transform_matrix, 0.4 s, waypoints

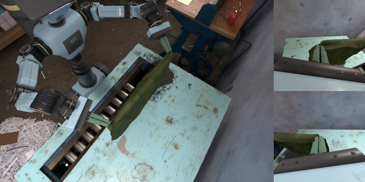R 679 -302 1261, 87 32 -37, 34 -94 0, 2. L 686 152 1242, 85 -37 -38, -40 -92 1, 3. Camera 814 -338 1803, -20 35 -91, 81 58 5
right matrix: 0.349 0.344 0.872 0.679 0.127 -0.939 0.320 -0.302 0.928 -0.001 -0.371 1.261; gripper: 0.002
left matrix: 0.350 -0.401 0.847 0.686 -0.146 -0.916 -0.373 0.152 0.925 0.007 -0.380 1.242; gripper: 0.003

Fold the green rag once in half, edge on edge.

right matrix: 0.355 0.263 0.897 0.733 0.100 -0.965 0.244 -0.304 0.930 0.003 -0.368 1.203; gripper: 0.003
left matrix: 0.352 -0.339 0.873 0.740 -0.128 -0.941 -0.314 0.152 0.927 -0.001 -0.374 1.184; gripper: 0.004
